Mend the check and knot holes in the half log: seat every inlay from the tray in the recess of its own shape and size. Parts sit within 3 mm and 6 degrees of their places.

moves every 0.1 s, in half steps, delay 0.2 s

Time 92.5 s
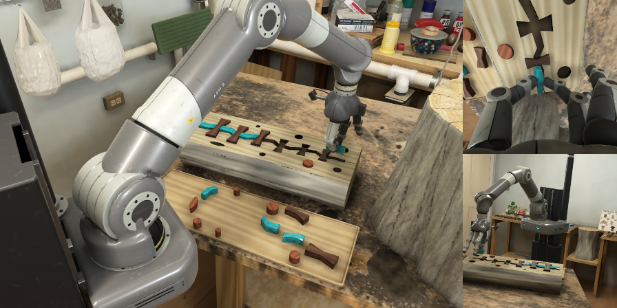C535 R582660490503600505557494582009t500484676i530595676m500516677r470603673e512552427

hold
hold
hold
hold
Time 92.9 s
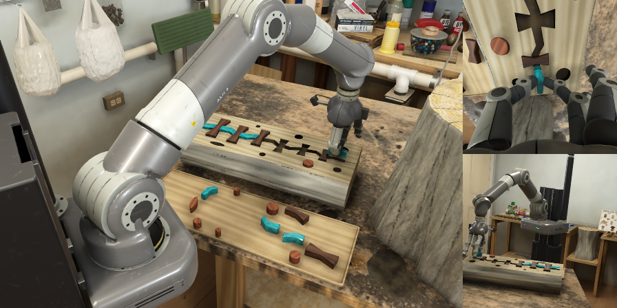C535 R582662490503600505555494583009t500484676i530595676m500516677r470603673e512553427

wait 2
R498498499
R496496500499498497500
R496498500494498489500
R495500502489500482500
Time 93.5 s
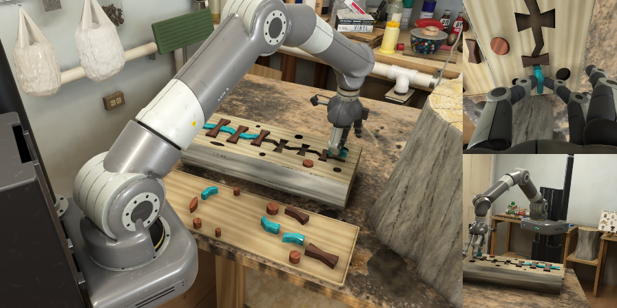C535 R582662490503600505555494583009t500484676i530595676m500516677r470603673e511552427

R495504502491500485500
R497508501
R501508498498500499500
R500504500501500503500
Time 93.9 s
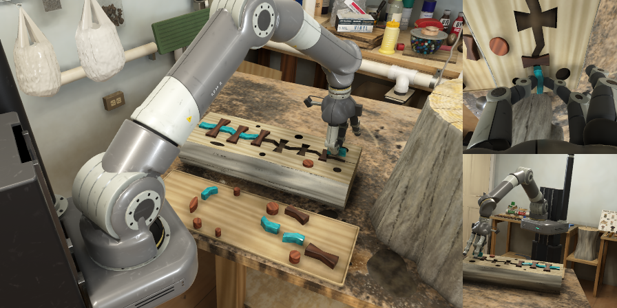C535 R581662490513599500554493584009t500484676i530595676m500516677r470603673e506551430

R500506500508500512500
R506510496514500522500
R507518494
R503518499503500503500
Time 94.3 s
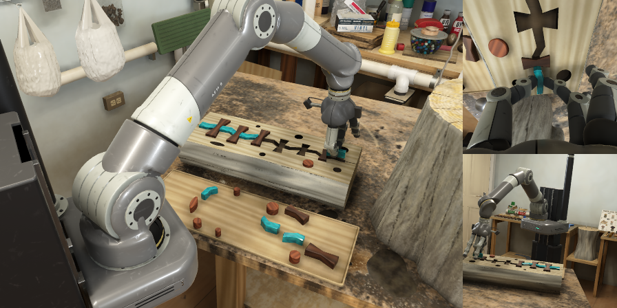C535 R581664490510600502554493584009t500484676i530595676m500516677r470603673e508552429

R494508504
R497502501499500497500
hold
hold
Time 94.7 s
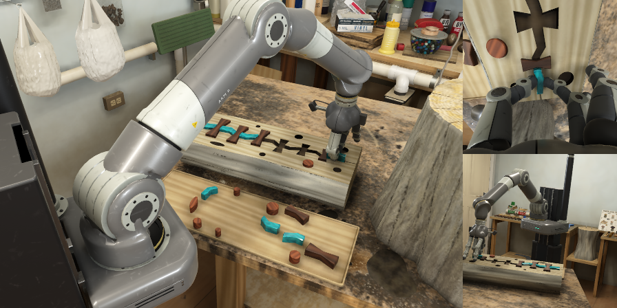C535 R582667490504600506554493584009t500484676i530595676m500516677r470603673e512554428

hold
hold
hold
hold
